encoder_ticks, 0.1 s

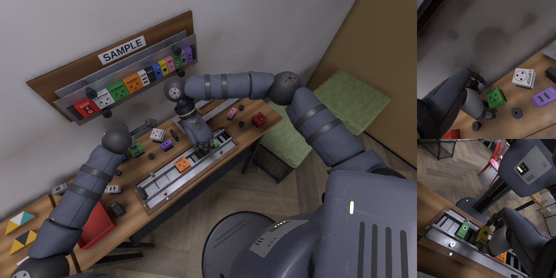R joints 94 9 -93 69 126 -109 -120, 468 -21 94, 0 0 -100, -100 -10 0, 25, tips 15 18 124, 15 72 125, 6 45 63, -10 42 56, -22 42 51. L joints 85 46 -83 99 55 -74 60, 620 202 74, 0 0 -100, -100 -6 0, 44, tips 15 -6 124, 15 -87 125, 6 -43 74, -10 -40 66, -22 -39 59. Torso joints 551. Base. Camera 181 132 711, 41 -25 -88, -54 -84 -2
3117,2147,988,2832,3480,802,678,25,15,18,124,15,72,125,6,45,63,-10,42,56,-22,42,51,3013,2568,1098,3180,2676,1210,2736,44,15,-6,124,15,-87,125,6,-43,74,-10,-40,66,-22,-39,59,551,0,0,2048

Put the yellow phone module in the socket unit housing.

3104,2144,981,2831,3463,808,670,10,17,39,120,17,53,120,6,44,63,-11,42,56,-21,41,52,3013,2569,1098,3180,2676,1210,2736,45,15,-6,124,14,-86,125,6,-43,74,-10,-40,66,-22,-39,59,551,0,0,2048
